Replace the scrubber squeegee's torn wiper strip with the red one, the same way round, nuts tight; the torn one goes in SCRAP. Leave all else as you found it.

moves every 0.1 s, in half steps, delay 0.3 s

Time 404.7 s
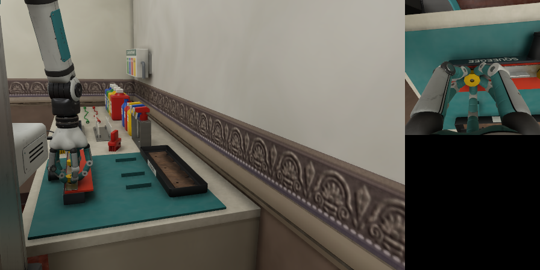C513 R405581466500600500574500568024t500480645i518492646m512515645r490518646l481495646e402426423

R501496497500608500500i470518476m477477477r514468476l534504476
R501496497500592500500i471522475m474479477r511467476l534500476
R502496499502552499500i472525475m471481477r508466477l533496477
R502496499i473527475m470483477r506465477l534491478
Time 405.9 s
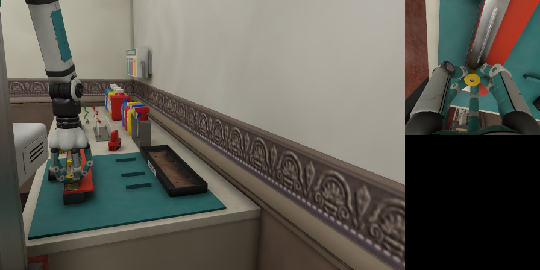C513 R405581466500600500591500459023t500479645i520498645m515511645r492517645l480499645e402426422

Rt502524484l538486474
Rt502524485i470516476m466488478l538485474
Rt501517491i478509486m477487485r506476485l530493482
Rt500504499i495503498m494498498r501494498l507498498
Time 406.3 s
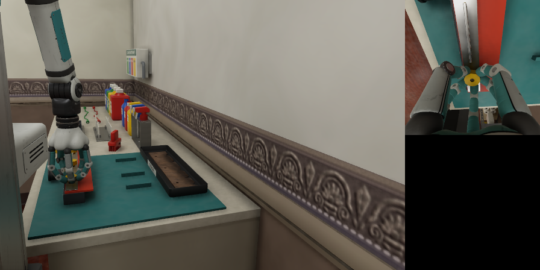C513 R405581466500600499580500439023t500479645i520497646m516511645r493517645l480499645e402426423

Rt500499500i500501500m500501500r499500500l499500500
Ri500501500r499500500
Rt500499499i500501499m499501499r499500499
Ri500501499m499501499r499499499l500498499
Rt500497500i503500499m500503500r497501500l497497500
Rt500494500i506498499m501508500r494504500l494494500
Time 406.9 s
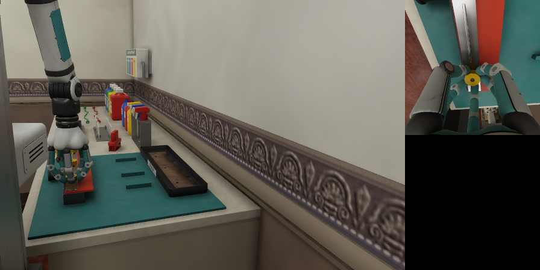C513 R405581466500600500578499438028t500477646i522496647m518512646r492520646l478501646e401426422

Rt500495501i506496500m501510501r492504501l493493501
Ri503496501m499508501r494503501l496494501
Rt500500501r497501501l499496501
hold
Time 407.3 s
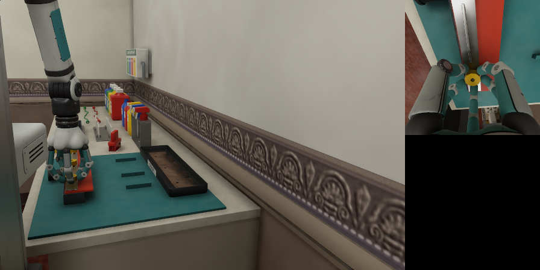C513 R405581466500600499578499437037t500472646i526494646m519518645r487522646l474496646e401426422

hold
hold
R502470499t500499500i500499500m500501500r499500500
R502442499503494501500t500497500i502499500m501502500r498501500l498499500
R500436496504482500500
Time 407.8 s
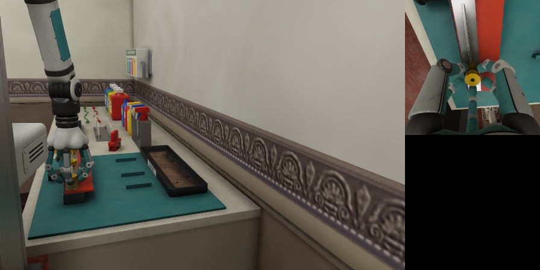C513 R405581466500600499578499437041t500472647i527492647m517523646r484523647l472492647e401426422

R500446496508468499500t500499500r499501500l499499500
R500454500510458498500t500497500i503499500m502503500r498503500l497499500
R501458497509454496500t500499500i502499500m501502500r499502500l499499500
R501458497509452496500t500495500i505499500m502504500r497504500l495498500
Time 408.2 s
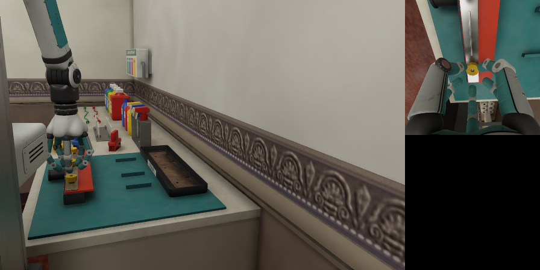C513 R405569466500600503585501448045t500469647i529491647m518524646r482524647l471491647e401420410

R501458497510452494500t500499500i502500500m500501500r499501500l499499500
R501460497510454494500t500496500i504499500m502503500r498503500l496499500
R501460497510454494500t500499500i501499500m501501500r499501500l499500500
R501458497510454492500t500495500i504498500m503504500r497504500l495499500
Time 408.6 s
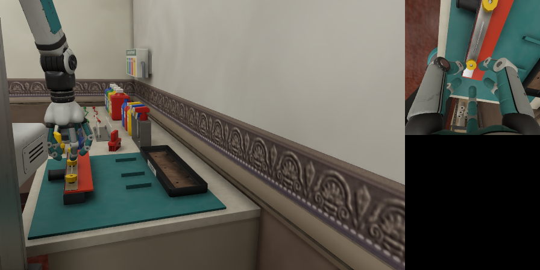C513 R405560466501599511598501480052t500466647i532490647m520527646r480527647l468489647e400416399

R502460499510456492500t500495500i505498500m503504500r497505500l495498500
R501476497507472495500m503504500r497504500
R502492499
hold
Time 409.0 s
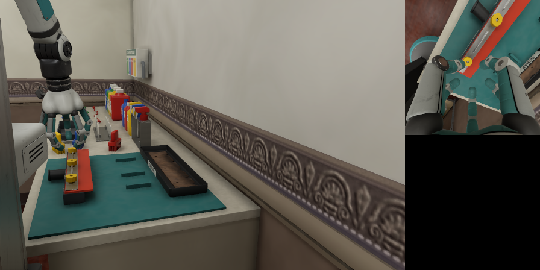C513 R405551466502598519599496514060t500462647i536488647m522530646r478530647l464489647e399414387

hold
hold
hold
hold
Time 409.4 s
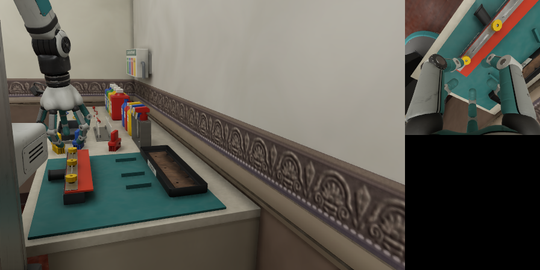C513 R405551466502598520598495518065t500460647i538487647m524533646r476533647l462487647e399414386

hold
hold
hold
hold
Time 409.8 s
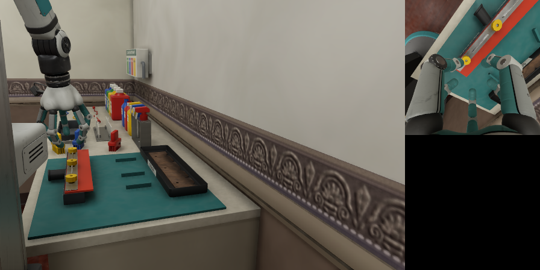C513 R405551466502598520598495518065t500460647i538487647m524533646r476533647l462487647e399414386

hold
hold
hold
hold
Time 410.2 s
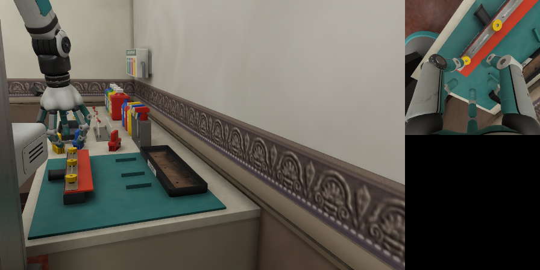C513 R405551466502598520598495518065t500460647i538487647m524533646r476533647l462487647e399414386

done
